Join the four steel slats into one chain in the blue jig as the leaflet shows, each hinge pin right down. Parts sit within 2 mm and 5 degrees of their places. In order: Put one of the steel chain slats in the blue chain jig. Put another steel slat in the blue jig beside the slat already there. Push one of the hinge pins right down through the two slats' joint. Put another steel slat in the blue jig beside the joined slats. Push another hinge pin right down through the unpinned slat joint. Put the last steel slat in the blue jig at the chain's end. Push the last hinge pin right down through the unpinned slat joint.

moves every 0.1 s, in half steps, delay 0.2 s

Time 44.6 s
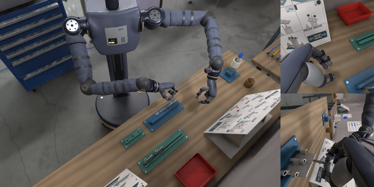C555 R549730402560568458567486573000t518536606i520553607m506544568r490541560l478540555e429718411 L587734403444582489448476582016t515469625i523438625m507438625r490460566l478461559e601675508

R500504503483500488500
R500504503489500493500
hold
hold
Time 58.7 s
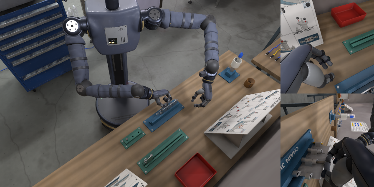C555 R542739396560566455566490574000t518537606i519554608m507544568r490541560l479540555e422721412 L579734397444582490449475582016t515468624i523438625m506438625r490460566l478461560e601677502

R500514500498500501500 L468496462501498492500e499508460
R499520498 L449496441502498486500
R499520498 L434494425502498483500
R500516500t500501500i500499500 L427496420502498480500
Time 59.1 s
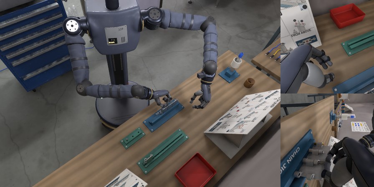C555 R542740396559567455567491574000t518537606i519554608m507544568r490541560l479540555e422721412 L576734393447584490448477582016t515468624i523438625m506438625r490460566l478461560e601678498

R498508501t500499500i500501500 L429494419502498480500
R498504501t500497500i500502500 L430494420502498480500
Rt500496500i500504500 L428494421502498480500e459510395
R500498500t500494500i499508500m500500501r500500501l500500501 L428494421501498482500e449502393
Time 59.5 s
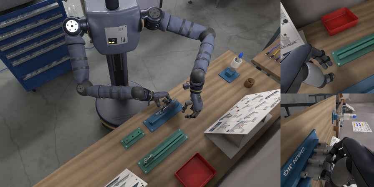C555 R542744396559566455567491574000t518537606i519554608m507544568r490541560l479540555e422722413 L562733377459591491444483581016t515468624i523438625m506438625r490460566l478461560e597684477

R497490500m500500503r500500502l500499502 L430494420501498482500
R488470497t500498500m500500504r500499503l500498503 L430496420502498480500
R473454488501500502500m500500504r500499503l501499503 L427496420502498480500
R449464464504502505500m500500503r500500502l500500502 L427496420502498480500
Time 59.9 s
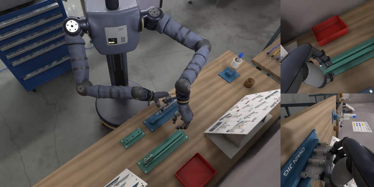C555 R541743396559566455567491574006t518531606i518561608m507544569r490541561l478540556e422722413 L547732360472596492441489580016t515468624i523438625m506438625r490460566l478461560e586685455

R430484440508504507500r500500502l500500502 L427494420501498482500
R421500428508504507500r500500502l500500501 L428496421501498482500e397480420
R419504426508502507500 L428498421501498482500
R422506429509502508500 L433496420501498482500
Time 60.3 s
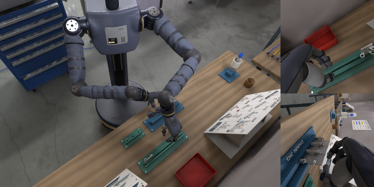C555 R531737389557569456568491573007t518531606i518563608m507543573r490540564l478539559e414719409 L532731342485599493439496579016t515468624i523438625m506438625r490460566l478461560e567685434

R425504429507504509500 L434498425501498482500
R423504428506504508500 L447510442500498484500
R421504428506504508500 L465520461500500490500
R421506428507504509500 L485518481
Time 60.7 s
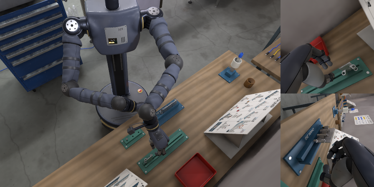C555 R514738373552575459570491571007t518531606i518563608m507543574r490540566l478539559e404715407 L518731326499600495438503578016t515468624i523438625m506438625r490460566l478461560e539681421

R423506428507504509500
R425510429509504508500 L504502499
R430514433508504507500
R447528452505502506500e495486494
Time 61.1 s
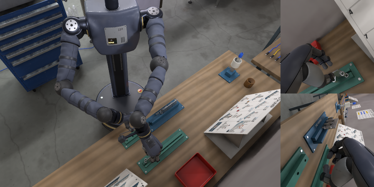C555 R496739358546580461573491568007t518531606i518563608m507543574r490540566l478539559e398712405 L513734320503600495438506578016t515468624i523438625m506438625r490460566l478461560e524681418

R470540475
R490532490
hold
hold
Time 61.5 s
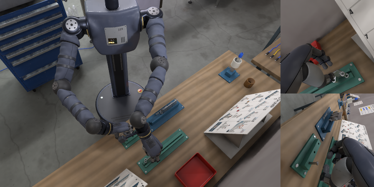C555 R485745347542583464574491567007t518531606i518563608m507543574r490540566l478539559e396709404 L513734320503600495438506578016t515468624i523438625m506438625r490460566l478461560e524681418

hold
R498510501501502502500 L498514501500500497500
R498522501 L498526501t500496500i500503500m501504500
R500524500 L498528501m501505500
